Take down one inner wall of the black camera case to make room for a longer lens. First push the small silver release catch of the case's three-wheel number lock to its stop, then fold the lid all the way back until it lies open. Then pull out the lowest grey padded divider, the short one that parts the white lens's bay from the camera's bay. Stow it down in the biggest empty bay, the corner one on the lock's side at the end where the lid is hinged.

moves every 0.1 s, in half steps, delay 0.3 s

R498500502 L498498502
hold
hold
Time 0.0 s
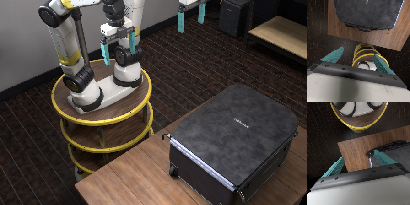C542 R458681520500600500578500563110e391649563 L533681577500600500423500437110e473650630

R498498502
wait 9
R512506505500494496500e508498506
R530514509500488492500e512498507
R561526517501474486500
R591538524501462480500
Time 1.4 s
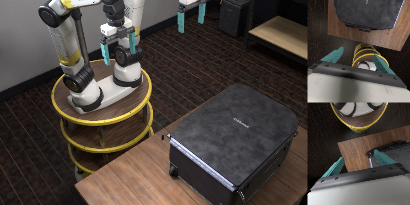C542 R459681520500600500578500563110e391649563 L533681577500600500423500437110e473650630

R617548532501454474500 L498500502
R616548536501454472500
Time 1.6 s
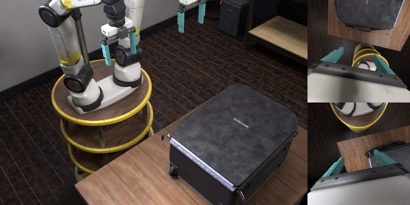C542 R460681520501600500576499564110e391649563 L533681577500600500423500437110e473650630

R599540533501462474500
R590536534501464474500
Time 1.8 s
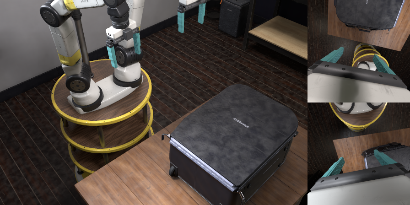C542 R471686522508600502565493575110e396649564 L533681577500600500423500437110e473650630

R590534540501466474500
R590534542499468474500
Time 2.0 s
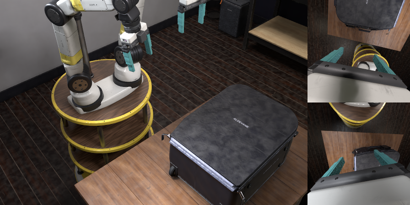C542 R483692526517598505551487585110e399649565 L534681577500600500423500437110e473650630

R590534544497468472500
R588534546497468472500
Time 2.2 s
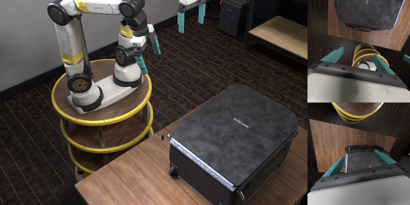C542 R491695529523597507541483590110e400649566 L533681577500600500423500437110e473650630

R586534548497470472500
R586534550495474470500
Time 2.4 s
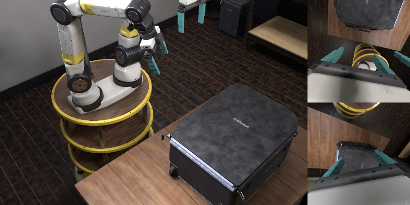C542 R502699534531594511528480594110e403649566 L533681577500600500423500437110e473650630

R584534550493476470500
R582536550491476470500
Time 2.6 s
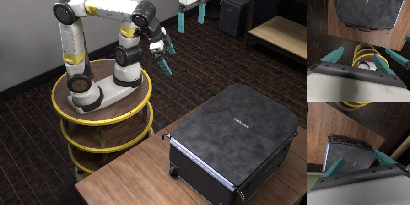C542 R512703538539591514514479597110e406649567 L533681577500600500423500437110e473650630

R582540550490478467500e529504511
R580542548486482467500
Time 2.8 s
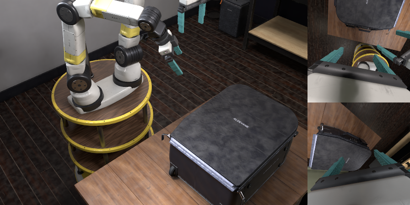C542 R521707544547587517501480598110e409650567 L534681577500600500423500437110e473650630

R576548544482484467500
R570556535476488467500
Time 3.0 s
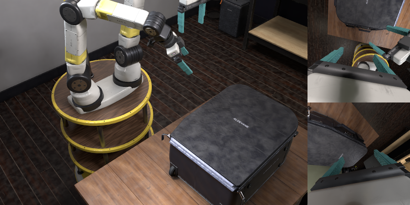C542 R533712551556581520487485598110e413650569 L534681577500600500423500437110e473650630

R561568525467492470500
R549576514459496474500
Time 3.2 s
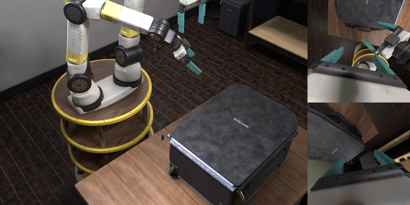C542 R542717556564575519479493598110e417651570 L534681577500600500423500437110e473650630

R528584497451502482500
R507588484447506487500
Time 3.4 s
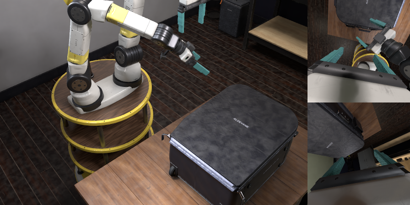C542 R550724559571568514475506597110e421652570 L534681577500600500423500437110e473650630

R487582477444508495500e540512536
R470578467442510503500
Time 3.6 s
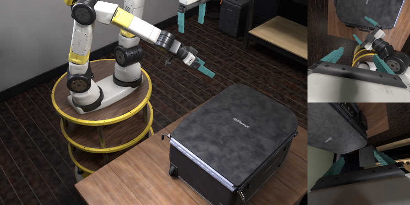C542 R555731560576565507475519595110e423653570 L534681577500600500423500437110e473650630

R454568462441510509500
R442560455445510515500
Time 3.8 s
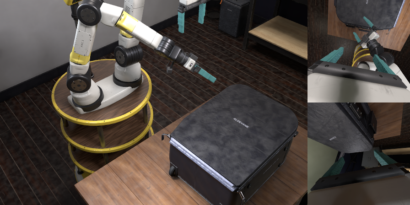C542 R556741559579561493478539589110e427654572 L534681577500600500423500437110e473650630

R436548457449512518500
R436536459451512518500
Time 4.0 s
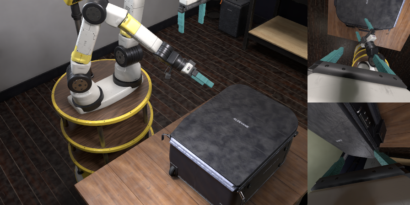C542 R553750555578559477480557579110e431655578 L534681577500600500423500437110e473650630

R438526463455510520500
R441520467463508518500
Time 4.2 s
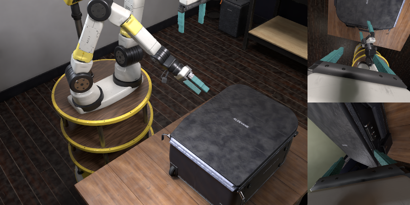C542 R547756550573557462479572566110e434657587 L534681578500600500423500437110e473650630

R455516476473506515500
R471510485482506509500
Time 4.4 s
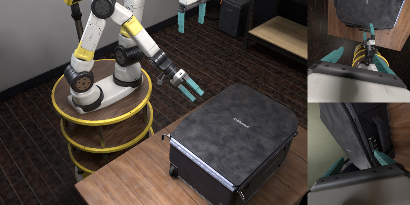C542 R539761545567552446475583550110e437661600 L534681577500600500423500437110e473650630

R484504493
R492502498498502502500
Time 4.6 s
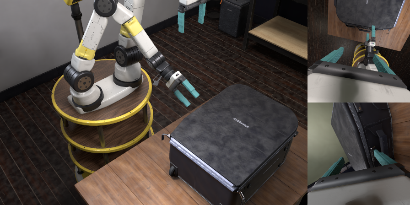C542 R533763541562549439470587539110e438663605 L534681577500600500423500437110e473650630

R496500500
R498498502500500500500
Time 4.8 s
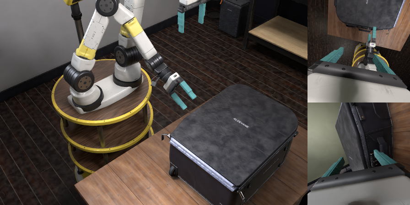C542 R531764540560547435469588536110e439663606 L534681577500600500423500437110e473650630

R498498500
R504502496
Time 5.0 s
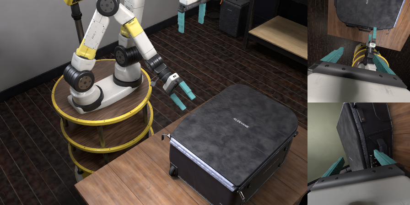C542 R531764540559547435468588535110e439664607 L534681577500600500423500437110e473650630

R510508490
R519514483
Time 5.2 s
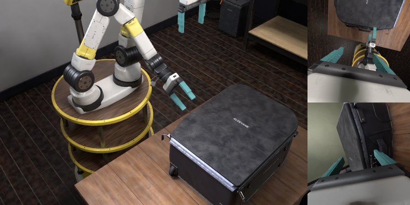C542 R531764540559547434468588535110e439664607 L534681577500600500423500437110e473650630

R527518477
R529518473
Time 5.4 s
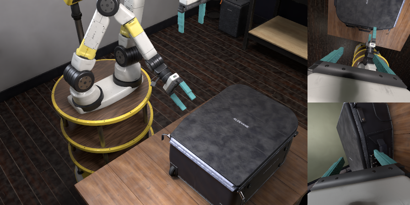C542 R531764540559547435468588535110e440664607 L534681577500600500423500437110e473650630

R527518477
R523512485
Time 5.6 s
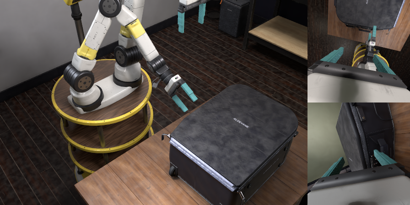C542 R535767537559547434468588535110e445667606 L534681577500600500423500437110e473650630

R518508493
R512504501e513504487
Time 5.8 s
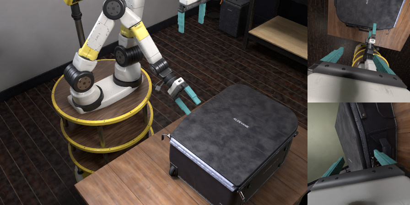C542 R537768535559547434468588535110e447668605 L534681577500600500423500437110e473650630

R510500506e507500484
R510498510
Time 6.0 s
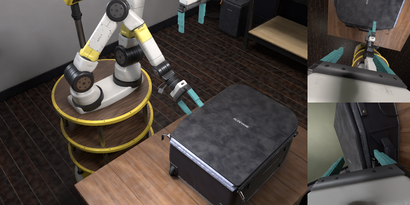C542 R541770533559547434468588535110e451671605 L534681577500600500423500437110e473650630

R508498510
R506498508
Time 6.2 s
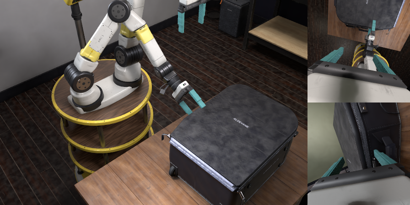C542 R542771533559547434468588535110e452671604 L534681578500600500423500437110e473650630

R506498508
hold
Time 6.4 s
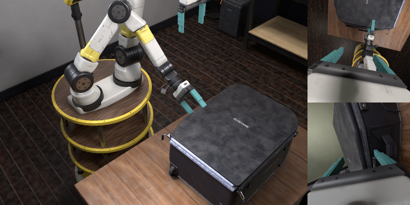C542 R544771534559547434468588535110e452671604 L534681577500600500423500437110e473650630

hold
R500496504
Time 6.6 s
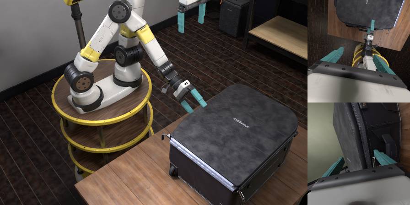C542 R544771534559547434468588534110e452672604 L533681577500600500423500437110e473650630

R494496502
R486490495
